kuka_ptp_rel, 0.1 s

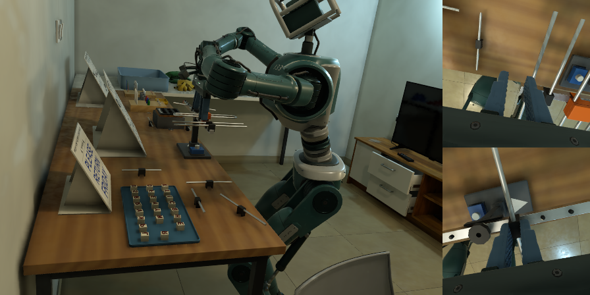R joints 121 42 -117 118 101 -70 49, 416 -149 187, 14 5 -99, 36 -93 0, 13. L joints 99 47 -83 125 103 -97 100, 349 153 219, 0 -2 -100, 36 -93 1, 22. Torso joints 352. Base. Camera 215 1417 509, 5 -95 -30, -99 -8 11

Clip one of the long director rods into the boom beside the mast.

R: PTP_REL {A1 -0.67, A2 -1.01, A3 0.14, A4 -1.70, A5 1.63, A6 -1.27, A7 -1.12}
R: GRIP(0.0)
